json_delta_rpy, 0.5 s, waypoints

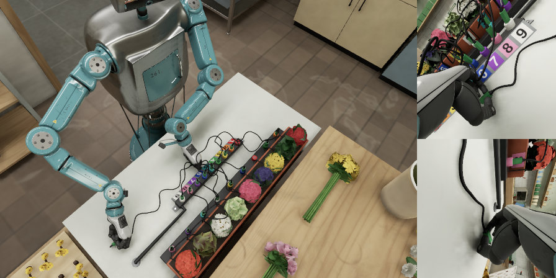R 466 -593 851, -1 -67 -74, 100 -2 1, 1, tips 18 35 105, 19 58 106, 6 44 71. L 452 -144 847, 0 5 -100, -100 1 0, 1, tips 17 -34 106, 19 -57 107, 6 -43 70. Base. Camera 790 -507 1945, -30 40 -87, 74 67 5

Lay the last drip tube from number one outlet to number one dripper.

{"right": {"position": {"x": 0.0, "y": 0.0, "z": 16.0}, "rotation": {"roll": 0.2, "pitch": 0.0, "yaw": 0.9}, "grip": 0.00, "thumb": {"thumb_x": 1.3, "thumb_y": 13.4, "thumb_z": -5.7}, "index": {"index_x": 2.4, "index_y": -13.2, "index_z": -6.4}, "middle": {"middle_x": 0.1, "middle_y": 0.1, "middle_z": -4.9}}, "left": {"position": {"x": -8.5, "y": 0.5, "z": 16.0}, "rotation": {"roll": 0.2, "pitch": -0.8, "yaw": 0.0}, "grip": 0.00, "thumb": {"thumb_x": 1.2, "thumb_y": -7.1, "thumb_z": -2.7}, "index": {"index_x": 1.0, "index_y": 7.9, "index_z": -2.5}, "middle": {"middle_x": 0.0, "middle_y": -1.0, "middle_z": -3.8}}, "base": {"forward": -0.1, "left": -0.5, "turn_left": 0.0}}
